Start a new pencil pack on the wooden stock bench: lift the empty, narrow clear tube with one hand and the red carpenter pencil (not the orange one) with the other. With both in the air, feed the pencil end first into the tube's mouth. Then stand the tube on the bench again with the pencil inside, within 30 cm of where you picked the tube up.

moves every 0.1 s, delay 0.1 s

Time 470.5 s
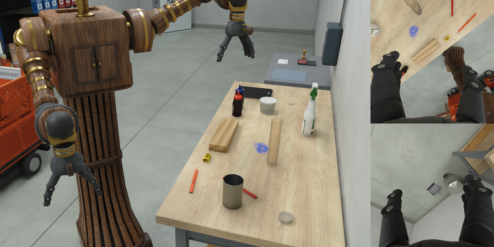C526 R410664470500600500589500545126t500425645i523574647m500574647r477574647e373634542 L546601617500600500411500455126t500576645i523426647m500426647r477426647e518548698

hold
Li500498499r500498499
Li500490495r500490495
Li500486493r500486493
Li500480489r500480489
Li500485491r500485491
Li500487491r500487491
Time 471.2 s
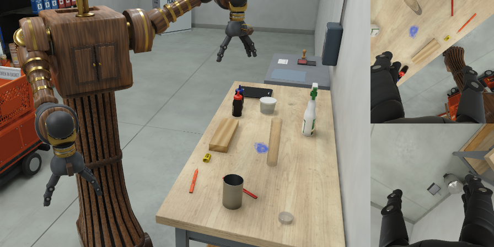C526 R410664470500600500589500545126t500425645i523574647m500574647r477574647e373634542 L546601617500600500411500455126t500576645i523409638m500426647r477409638e518548698

Li500491493r500491493
hold
hold
R500501500 L500501500
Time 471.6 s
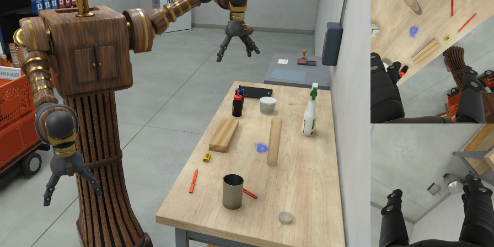C526 R410664470500600500589500545126t500425645i523574647m500574647r477574647e373634542 L546601617500600500411500455126t500576645i523398630m500426647r477398630e518548698

R500506500e500506500 L500506500e500506500
R500512500e500513500 L500512500e500513500
R500517501e500519500 L500517500e499518500
R500521500e500521500 L500521500e500522501
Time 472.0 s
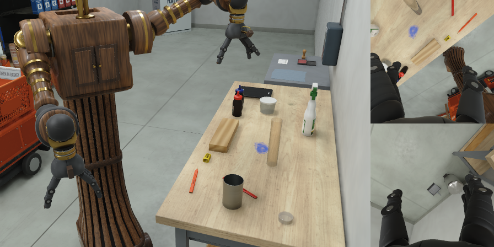C526 R410668470500600500589500545126t500425645i523574647m500574647r477574647e373639543 L546605617500600500411500455126t500576645i523398630m500426647r477398630e518553698

R500526500e499523501 L499525501e502527501
R500524500e499522501 L499524501e502526501
R500521501e500521500 L500521500e501521500
R499519500e500520500 L500520500e500520500
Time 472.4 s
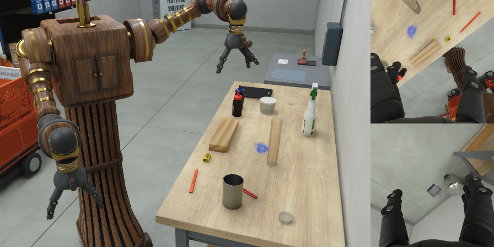C526 R410679470500600500589500545126t500425645i523574647m500574647r477574647e373649543 L546616617500600500411500455126t500576645i523398630m500426647r477398630e519564698

R499520500e500521500 L500520501e500521500
R500520500e500521500 L499520500e500521500
R500520500e500521500 L500520500e500520500
R500520500e500521500 L500520501e500520500
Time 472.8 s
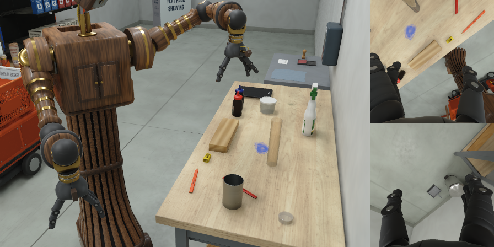C526 R410688470500600500589500545126t500425645i523574647m500574647r477574647e373658543 L546625617500600500411500455126t500576645i523398630m500426647r477398630e519573698

R500520501e500521500 L500520501e500521500
R500521501e500521500 L499521500e500521500
R499521500e500521500 L499521500e500521500
R499520500e500521500 L500520500e500520500
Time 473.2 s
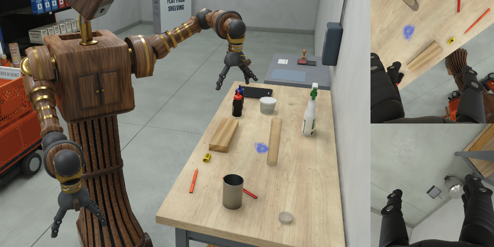C526 R410698470500600500589500545126t500425645i523574647m500574647r477574647e373667543 L546635617500600500411500455126t500576645i523398630m500426647r477398630e519582698

R500519500e500520500 L500519500e500520500
R500519500e500520500 L500519500e500519500
R500517500e500519500 L500517501e499518500
R500513501e501518499 L500513501e497513499
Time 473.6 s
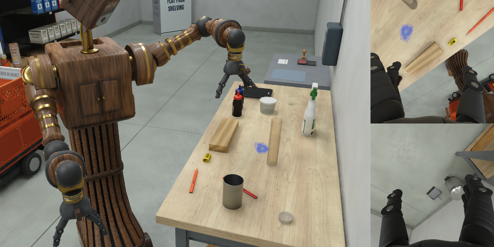C526 R410707470500600500589500545126t500425645i523574647m500574647r477574647e373676543 L546643617500600500411500455126t500576645i523398630m500426647r477398630e519591698

R500507501e501512499 L499507500e497507499
R500502500 L499502500
hold
hold
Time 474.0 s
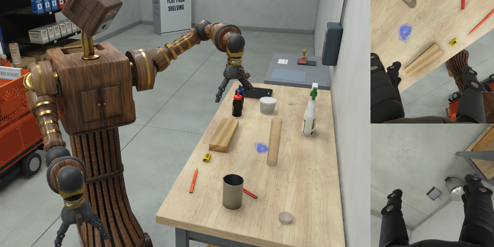C526 R410709470500600500589500545126t500425645i523574647m500574647r477574647e373679542 L546646617500600500411500455126t500576645i523398630m500426647r477398630e518592698

hold
hold
R506499501503507500500t500506500i500494500m500494500r500494500 L501512498498501499500t500493500m500507500
R513498502506514501500t500512500i500488500m500488500r500488500 L502523496495501499500t500488500m500512500
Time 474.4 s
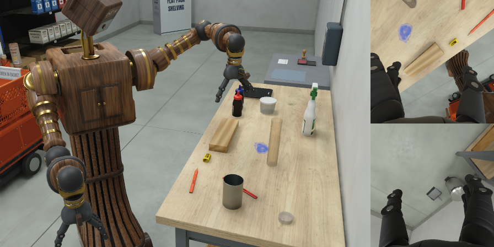C526 R410709470500600501590500544126t500425645i523573647m500573647r477573647e374678542 L546647617500600500411500455126t500575645i523398630m500426647r477398630e519596699

R516497504507517501500i500489500m500489500r500489500 L503527493494501499500t500489500m500512500
R516496505507517501500t500509499i500490499m500490499r500490499 L504526490494501498500t500491499m500511499
R514496505507517502500t500507499i500489499m500489499r500489499 L502524487494502497500t500493500m500511500
R513495506507517502500t500506500i500489500m500489500r500489500 L499521484494502497500t500494500m500511500e510554493
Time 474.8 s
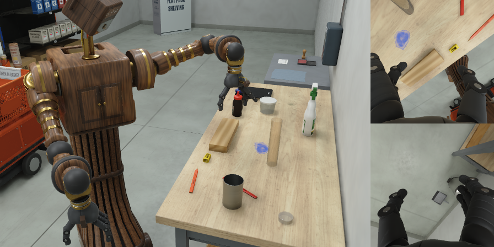C526 R417708472499599511598498520104t500437645i523559647m500559647r477559647e378668539 L548658613503600490410498457103t500562645i523398630m500442647r477398630e526620700

R513495507506517501500t500506500i500488500m500488500r500488500 L498520483494501498500t500494500m500512500e508550488
R514494508506517501500t500507500i500487500m500487500r500487500 L499519483495501498500t500493500m500512497e506550483
R513494509507517502500t500508500i500488500m500488500r500488500 L500518482496501498500t500492499m500512492e503551480
R513493509507517502500t500509500i500488500m500488500r500488500 L500517480496500498500t500492499m500513485e501547478
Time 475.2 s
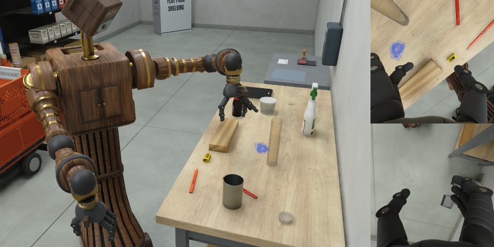C526 R423706476501598521600500493082t500444645i523544647m500544647r477544647e381661537 L547667605506598482409498459081t500556646i523398630m500457645r477398630e528642693

R512494509507517501500t500510500i500488500m500488500r500488500 L499517479496500498500t500491499m500510487e499543477
R512492509507516501500t500510500i500488500m500488500r500488500 L499515479496501498500t500491496m500503493e497539476
R511492510508516502500t500511500i500494500m500494500r500494500 L499515480497501498500t500490493m500502497
R512492510508517502500t500510500i500495500m500495500r500495500 L500515480497500498500t500490490
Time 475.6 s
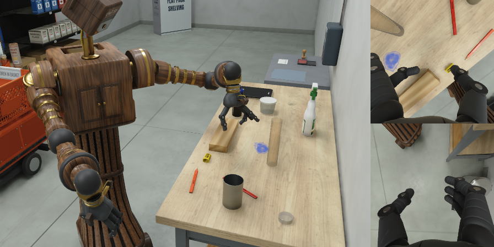C526 R429703480505595531595505469059t500454645i523531647m500531647r477531647e383654536 L547674596508597476409498460060t500546643i523398630m500468632r477398630e527660682

R512492510507517502500t500511500i500496500m500496500r500496500 L500514479497500498500t500489487
R512492510507516502500t500512500 L498514478498500498500t500490495i500501500m500507498r500501500
R511491510507516502500t500505500i500499500m500499500r500499500 L498514478498500498500t500502501i500500499m500501500r500500499
R511491509508516503500t500508498i500495499m500495499r500495499 L499513478498500499500t500501498i500499499m500499500r500499499
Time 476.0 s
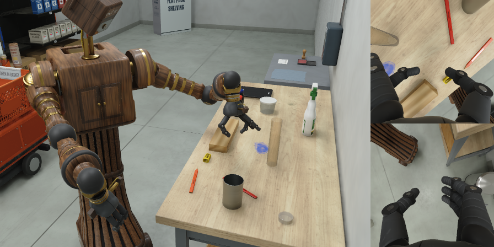C526 R434699485511591540583513447043t500466646i523527647m500527647r477527647e384650535 L547681586510596473408499460043t500533632i523399630m500472630r477399630e523674670

R512492509508516503500t500504499i500499500m500499500r500499500 L499513479498500499500t500499496m500498500
R512490509508517502500t500508498i500497499m500497499r500497499 L498514478498500498500t500494499i500502502m500509497r500502502
R512491509508517502500t500515496i500494498m500494498r500494498 L498514478498500498500t500501501i500500501m500499500r500500501
R512491508508516503500t500502500i500500501m500500501r500500501 L498513478498500498500t500500499
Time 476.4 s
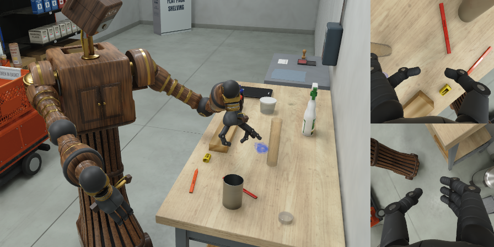C526 R440695489518586547567524430034t500472644i523524646m500524646r477524646e385647535 L547687576512595470408499460040t500532631i523398630m500474629r477398630e517683658

R512491508509516503500t500498501i500503501m500503501r500503501 L499512478
R513490508509516503500t500494502 L499513478499500499500
R513491507508516503500 L498513478498500498500i500499499r500499499
R513491507508515503500 L497513478
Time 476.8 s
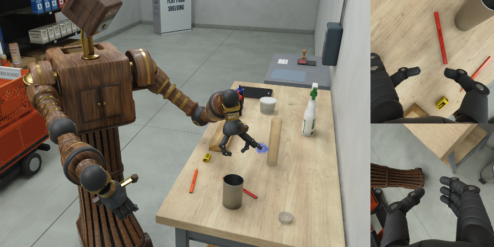C526 R445691492525582552549536420033t500474644i523525647m500525647r477525647e385645535 L547692567514594469408500460045t500532629i523398630m500470630r477398630e512688650

R513491507509515503500 L497512478499500498500
R513490505509515503500 L497511478
R512492504508513503500 L497510481500500498500
R510494504506510502500 L497508485
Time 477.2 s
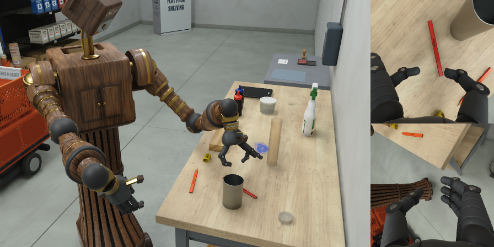C526 R451687495534576556525550417035t500473645i523526647m500526647r477526647e386645535 L546698556516593467408502460045t500532629i523398630m500469630r477398630e504692638

R505497503503506501500 L498504492499500499500
R501499501
hold
hold
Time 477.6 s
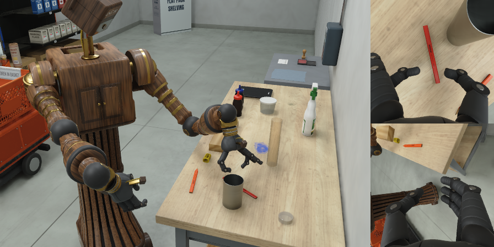C526 R454686496537574556518554418035t500473645i523526647m500526647r477526647e386647536 L545700553517593467408503460045t500532629i523399630m500469630r477399630e503693636

hold
hold
L498516501t500493500i500499499m500505501r500499499
L496532502500501500500
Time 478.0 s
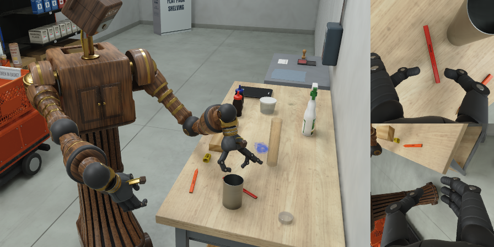C526 R453686496537574556518554418035t500473645i523526647m500526647r477526647e386647536 L545703553517593467408503460044t500531629i523399630m500470630r477399630e502694637

L496534502m500505500
L498527501t500496500m500505500
L499520499m500504500
L500513498t500500499m500501500
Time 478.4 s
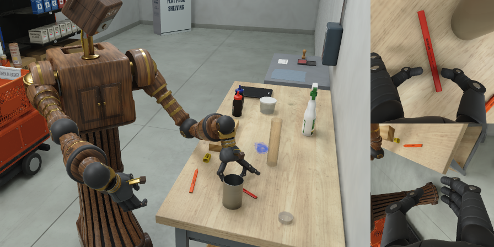C526 R454686496537574556518553418035t500473645i523526647m500526647r477526647e386646536 L544715554517593467408503461032t500526629i523399631m500475631r477399631e499698641

L501507498t500500499i500499499m500503499r500499499
L501505498t500499500i500498498m500501500r500498498
Lt500500499i500499499m500503499r500499499
Lt500497499i500501500m500506498r500502502
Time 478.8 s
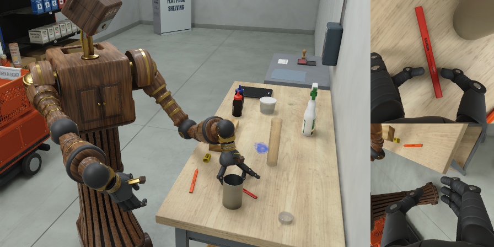C526 R453686496537574556518553417035t500473645i523526647m500526647r477526647e386646536 L544717553518593467408504461029t500525629i523400631m500478630r477398629e497699641

L501502500t500495498i500504503m500509497r500506505
Lt500499501i500496496m500498501r500499499
Lt500498501i500494495m500501502r500500499
Lt500497501m500503502
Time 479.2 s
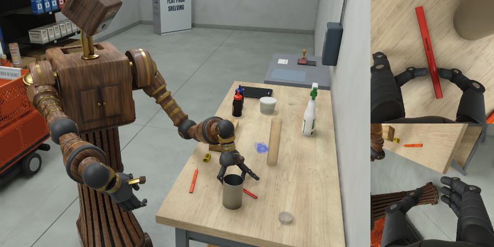C526 R453686496537574556518553418035t500473645i523526647m500526647r477526647e386646536 L544718553518593467408504461023t500522628i523402634m500481630r477397629e497700640

Lt500496501m500504501
Lt500496500m500505500r500501501
Lt500496500m500505500
Lt500496500m500505500
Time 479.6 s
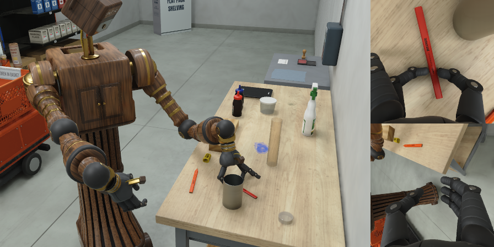C526 R453686496537574556518553418035t500473645i523526647m500526647r477526647e386646536 L544718553517593467408503461013t500518629i523398630m500487631r477396627e497700641

Lm500505500
Lt500500499m500503498
Lt500498498i500502502m500507495r500503503
Lt500495497i500505505m500510493r500505504
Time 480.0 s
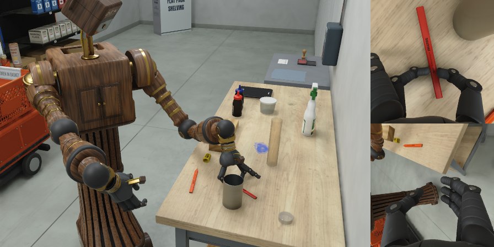C526 R453686496537574556518553417035t500473645i523526647m500526647r477526647e386646536 L544718553517593467408503461011t500517628i523398630m500489631r477396628e497699641

Lt500494497i500508507m500510494r500506505
Lt500493497i500507506m500509496r500506505
Li500506505r500506505
Li500506504
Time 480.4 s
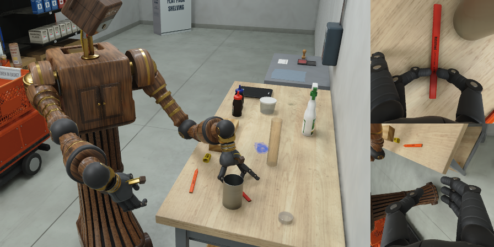C526 R453686496537574556518553417035t500473645i523526647m500526647r477526647e386646536 L544717553518593467408504461008t500517628i523406636m500491630r477398629e497700640

Li500505503r500506505
R501499500501501500500 L500501500
R505497501503505501500 L500498500i500505503r500506505
R509495502505509502500 L500493500t500493496i500506504
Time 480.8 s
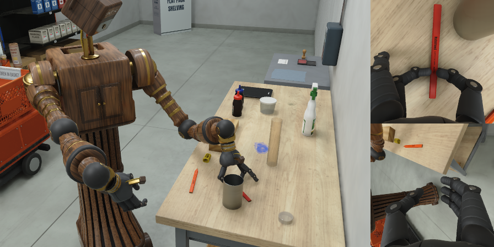C526 R454685496539573556515555418035t500473645i523526647m500526647r477526647e386646536 L544717553518593467408504461008t500517629i523411640m500491630r477399630e497699640

R510494503506510503500 L500489500t500492496i500506504m500511495r500506505
R510493503507510503500 L501487500t500493497i500504502m500509496r500506505
R510493502507510502500 L501481500499499501500t500495498i500501500m500506498r500507505
R510494502506510502500 L501474500498498502500t500496498i500499499m500505498r500507504
